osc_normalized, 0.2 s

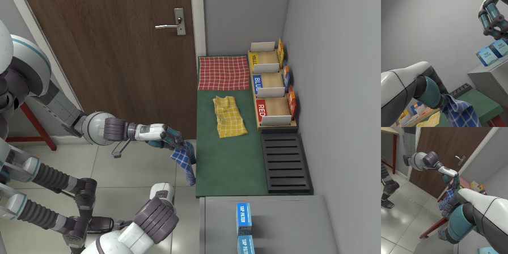R 613 -240 190, 1 0 -100, 0 100 0, 36, tips 21 30 153, 30 86 154, 6 86 155. L 633 46 133, 75 -7 -66, -66 5 -75, 0, tips 17 -45 154, 26 -61 154, 6 -60 154. Base. Camera 781 -649 1125, -8 62 -78, 100 3 -8

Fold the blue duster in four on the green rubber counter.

[0.000, 0.000, 0.000, 0.000, 0.000, 0.000, 0.39, 0.000, 0.000, 0.000, 0.000, 0.000, 0.000, 0.000, 0.000, 0.000, 0.000, 0.000, 0.000, 0.000, 0.000, 0.000, 1.00, 0.000, 0.000, 0.000, 0.000, 0.000, 0.000, 0.000, 0.000, 0.000, 0.000, 0.000, 0.000]
